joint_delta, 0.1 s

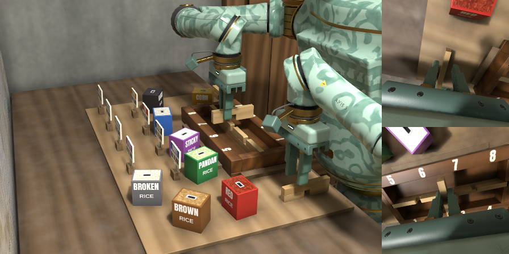R joints 102 30 -82 124 -129 121 53, 410 -99 87, 0 -1 -100, -1 -100 1, 11. L joints 82 52 -63 137 135 -132 -47, 389 188 67, 0 0 -100, 5 -100 0, 28. Torso joints 209. Base. Camera 865 855 541, -32 -85 -42, -93 36 -1

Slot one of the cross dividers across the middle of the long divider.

R487501493505489491511489 L500500500500500500500500 B500500500
